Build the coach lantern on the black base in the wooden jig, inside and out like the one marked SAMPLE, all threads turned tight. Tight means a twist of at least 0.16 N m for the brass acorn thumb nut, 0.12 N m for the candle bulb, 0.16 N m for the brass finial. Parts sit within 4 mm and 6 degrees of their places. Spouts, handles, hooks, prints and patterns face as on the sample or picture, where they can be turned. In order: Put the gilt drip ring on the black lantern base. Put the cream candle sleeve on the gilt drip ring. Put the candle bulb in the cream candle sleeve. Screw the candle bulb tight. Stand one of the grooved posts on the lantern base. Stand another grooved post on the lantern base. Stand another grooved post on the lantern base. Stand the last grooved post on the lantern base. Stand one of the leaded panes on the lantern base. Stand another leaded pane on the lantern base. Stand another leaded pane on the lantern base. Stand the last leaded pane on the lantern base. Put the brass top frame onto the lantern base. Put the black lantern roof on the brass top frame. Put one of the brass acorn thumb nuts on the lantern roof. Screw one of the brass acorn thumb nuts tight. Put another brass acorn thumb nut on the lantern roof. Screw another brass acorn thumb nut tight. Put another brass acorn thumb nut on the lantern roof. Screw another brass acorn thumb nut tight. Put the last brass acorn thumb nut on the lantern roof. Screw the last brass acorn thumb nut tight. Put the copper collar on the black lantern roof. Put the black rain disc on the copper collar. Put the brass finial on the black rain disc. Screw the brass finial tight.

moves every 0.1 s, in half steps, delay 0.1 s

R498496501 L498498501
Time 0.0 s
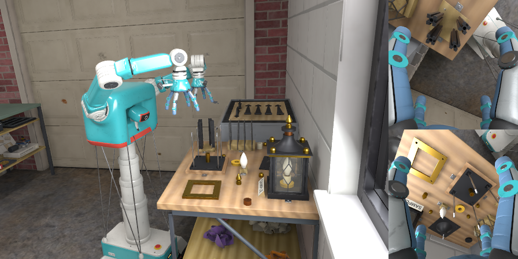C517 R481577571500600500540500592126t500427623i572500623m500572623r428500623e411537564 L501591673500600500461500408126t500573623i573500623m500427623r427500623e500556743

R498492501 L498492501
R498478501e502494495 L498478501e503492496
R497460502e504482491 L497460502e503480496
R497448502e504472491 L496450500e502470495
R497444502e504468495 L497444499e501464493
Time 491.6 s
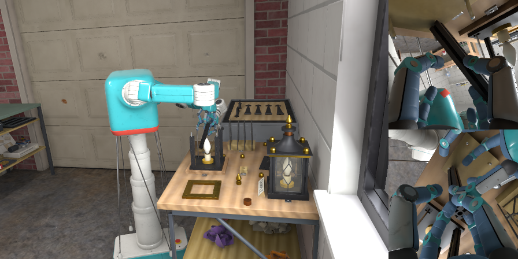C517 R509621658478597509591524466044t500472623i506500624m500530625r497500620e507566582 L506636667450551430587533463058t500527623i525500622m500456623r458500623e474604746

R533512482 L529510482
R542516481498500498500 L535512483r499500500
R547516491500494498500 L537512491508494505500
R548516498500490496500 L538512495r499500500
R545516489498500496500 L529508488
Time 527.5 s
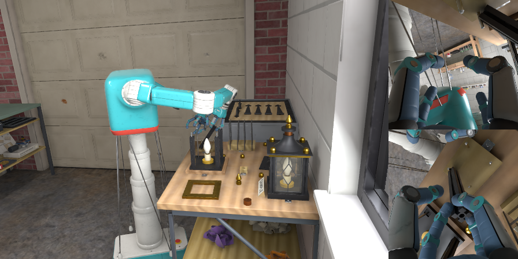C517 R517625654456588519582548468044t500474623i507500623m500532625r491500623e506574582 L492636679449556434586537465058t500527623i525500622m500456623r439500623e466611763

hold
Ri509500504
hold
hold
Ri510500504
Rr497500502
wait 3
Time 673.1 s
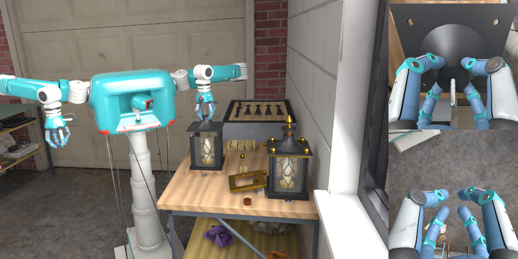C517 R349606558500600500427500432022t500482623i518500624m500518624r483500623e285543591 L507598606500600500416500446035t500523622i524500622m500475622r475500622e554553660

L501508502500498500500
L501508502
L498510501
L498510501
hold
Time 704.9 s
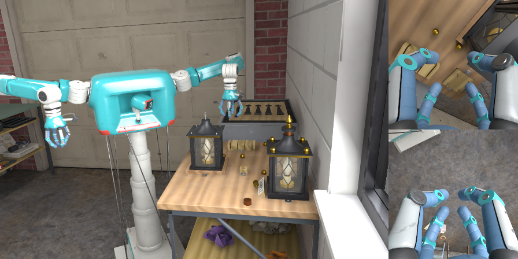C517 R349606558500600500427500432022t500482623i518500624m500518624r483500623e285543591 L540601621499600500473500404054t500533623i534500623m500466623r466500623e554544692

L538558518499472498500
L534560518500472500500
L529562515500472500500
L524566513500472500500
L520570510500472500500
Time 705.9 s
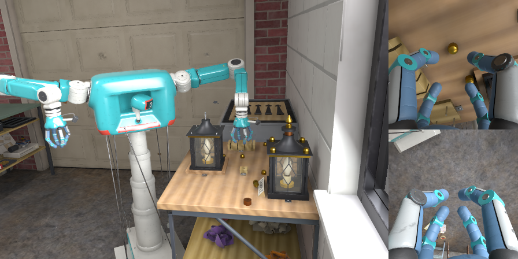C517 R349606558500600500427500432022t500482623i518500624m500518624r483500623e285543591 L553640627499600501524501403054t500533623i534500623m500466623r466500623e556553693

L501554502497478499500e504522482
L500530500499486498500e502516489
L498510501
hold
hold
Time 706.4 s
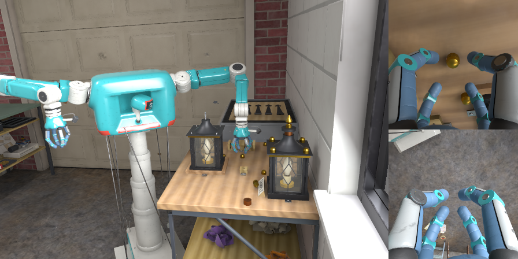C517 R349606558500600500427500432022t500482623i518500624m500518624r483500623e285544591 L553650627500600500537500407054t500533623i534500623m500466623r466500623e557559690

L500498500
L500506500t500495500i495500500m500505500r504500500
L503516501
L503524501t500495500i495500500m500505500r504500500
L501528502t500496500i496500500m500505500r504500500
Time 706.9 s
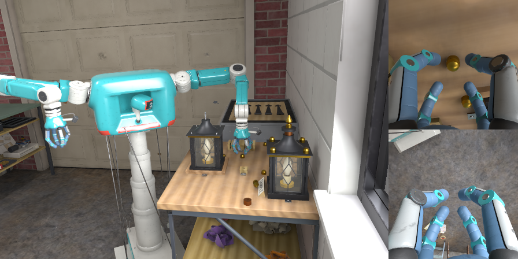C517 R349606558500600500427500432022t500482623i518500624m500518624r483500623e285543591 L554653627500600500537500407046t500529623i530500623m500470623r469500623e557560689

L500528500t500498499i497500499m500504499
L500520500t500491497i487500495m500514495r513500496
L501512502t500498499i497500499m500503499r502500499
Lt500493498i490500497m500510497r510500497
L498498501t500504502i505500502m500494502r496500502
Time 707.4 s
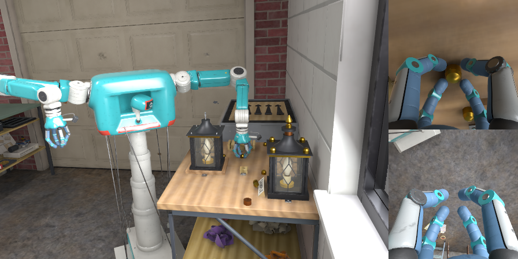C517 R349606558500600500427500432022t500482623i518500624m500518624r483500623e285543591 L554659627500600500537500407030t500523621i521500621m500479621r477500621e557564687

Li505500502
L500496500
hold
Lt500496500i497500501m500503501r503500501
Lt500495500r504500500
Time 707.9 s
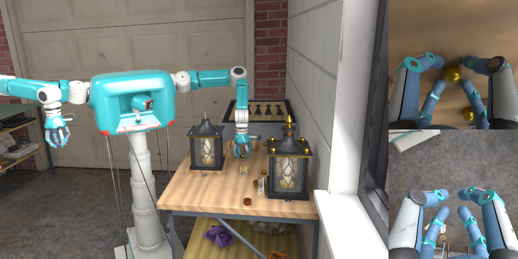C517 R349606558500600500427500432022t500482623i518500624m500518624r483500623e285543591 L554658627500600500537500407038t500526623i526500623m500474623r474500623e557564687

Lt500495500i495500500m500504500r505500500
Lt500495500i494500500m500505500r506500500
Lt500495500i494500500m500505500r505500500
Lt500495500i495500500m500505500r505500500
Lt500495500i494500500m500505500r506500500
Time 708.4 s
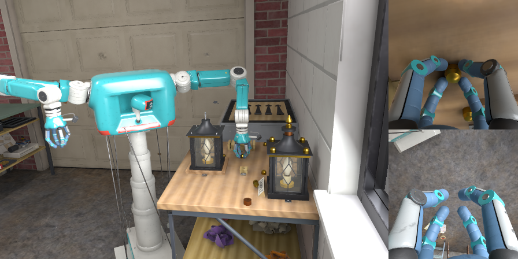C517 R349606558500600500427500432022t500482623i518500624m500518624r483500623e285543591 L554658627500600500537500407024t500518623i518500624m500480623r481500623e557564687

Lt500495500i494500500m500505500r506500500
Lt500499499i498500499m500502499r502500499
Lt500491495i487500493m500514493r514500493
Lt500483490i476500484m500525485r525500484
Lt500478486i470500478m500531478r531500477
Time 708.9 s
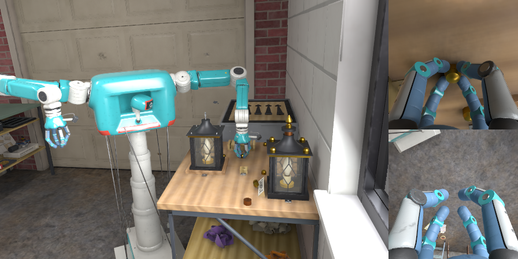C517 R349606558500600500427500432022t500482623i518500624m500518624r483500623e285543591 L554658627500600500537500407018t500515623i515500623m500483623r484500623e557564687

L500494500m500530479r530500478
L500480500500496500500t500480487i471500480m500528480r529500479
L500462500500492500500r529500480
L498436501500482500500
L499416503500470500500
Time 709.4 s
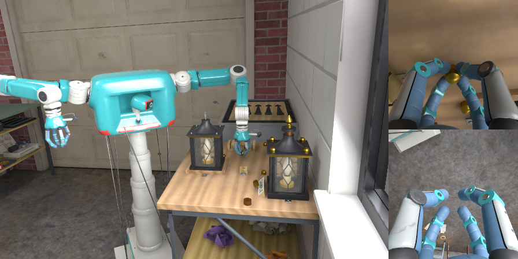C517 R349606558500600500427500432022t500482623i518500624m500518624r483500623e285543591 L554653627500600500541500409016t500514622i514500622m500485622r485500622e557562688

L498408501500466500500
L497414499501464502500
L496422495500464500500
L490428491500464500500
L487434488500464500500
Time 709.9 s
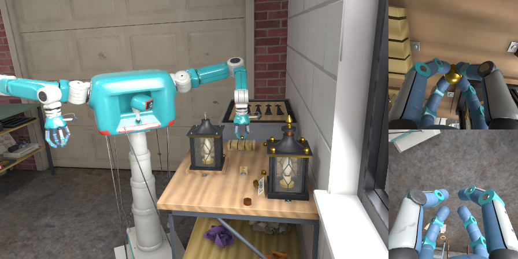C517 R349606558500600500427500432022t500482623i518500624m500518624r483500623e285543591 L553631626500600500568500427016t500514622i514500622m500485622r485500622e555551694

L484438485500464500500
L482442481500464500500
L479448478500464500500
L475454471500464500500
L471458468500464500500
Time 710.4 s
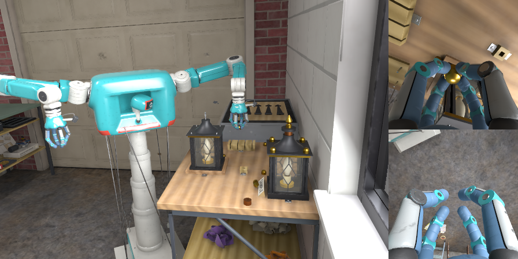C517 R349606558500600500427500432022t500482623i518500624m500518624r483500623e285543591 L548616621500600500588500453016t500514622i514500622m500485622r485500622e555548693

L468462465500466500500e505500466
L466468463500466500500
L462472460500464500500
L459478457500464500500
L458482454498464501500
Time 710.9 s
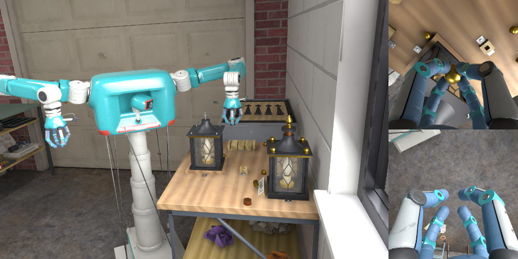C517 R349606558500600500427500432022t500482623i518500624m500518624r483500623e285543591 L539608611500600500599500484016t500514622i514500622m500485622r485500622e556549683

L454484449498464501500
L447488442500464500500
L442492438500464500500
L444494439500464500500
L451492447500464500500
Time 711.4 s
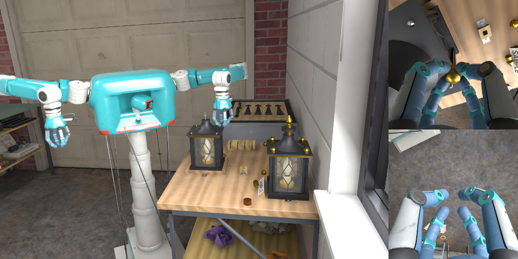C517 R349606558500600500427500432022t500482623i518500624m500518624r483500623e285543591 L525605596500600500598500518016t500514622i514500622m500485622r485500622e555553664

L464494464500470500500
L477496476498478501500
L488496490498488501500
hold
hold
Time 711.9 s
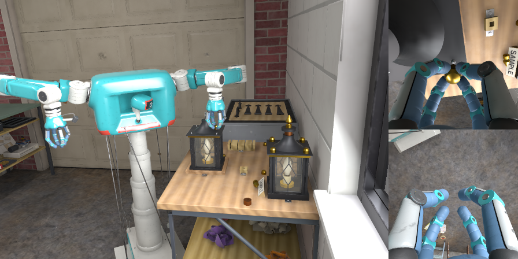C517 R349606558500600500427500432022t500482623i518500624m500518624r483500623e285543591 L518604588499600500593501537016t500514622i514500622m500485622r485500622e552555653

L501508502
L501518504
L501520504
L501514502
L499512503
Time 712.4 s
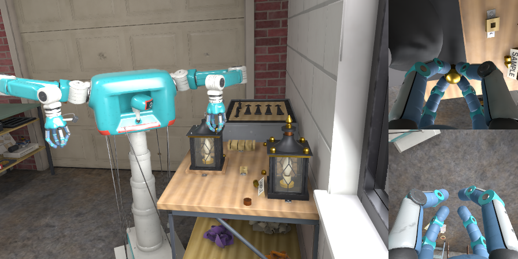C517 R349606558500600500427500432022t500482623i518500624m500518624r483500623e285543591 L518608588499600500593501537016t500514622i514500622m500485622r485500622e552557653

L499510503500504500500
L501504502500526500500
L499500503500554500500
L498500501500582500500
L499500503500602500500e500500500
